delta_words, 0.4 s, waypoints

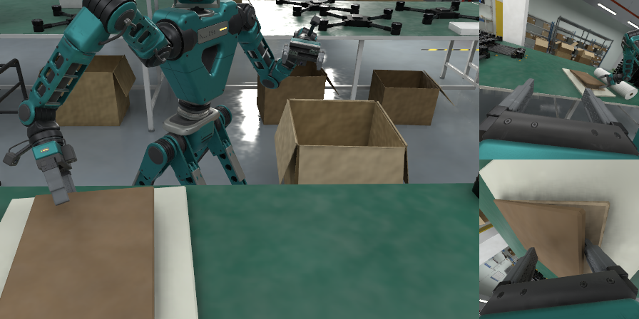R -367 553 773, 38 73 -57, -12 65 75, 89. L 191 391 1269, -18 7 -98, -98 -13 17, 94. Camera 635, 1 50 87, 100 -1 0

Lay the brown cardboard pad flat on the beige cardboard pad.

R left 5 up 10 away 30 tipaway 4 ccw 1 tipleft 3 open 5 L right 0
